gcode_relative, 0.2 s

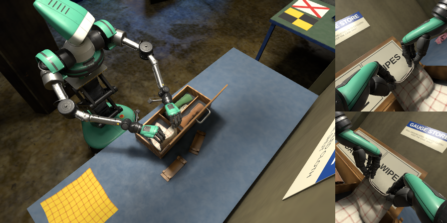R 783 -48 959, 57 28 -77, 69 35 63, 0, tips 16 40 125, 21 52 126, 5 50 126, -13 47 121, -28 49 109. L 785 51 959, 56 -30 -78, -69 36 -63, 0, tips 15 -40 125, 22 -52 126, 5 -50 126, -13 -47 122, -27 -49 109. Base. Camera 1167 -489 2069, -36 44 -82, 76 65 2

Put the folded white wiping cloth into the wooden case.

T1 G91 G1 X-12.9 Y1.6 Z-11.4 A-1.6 B3.4 C1.6 S0.0
T2 G91 G1 X-14.2 Y-0.5 Z-11.3 A2.0 B3.5 C-0.5 S0.0
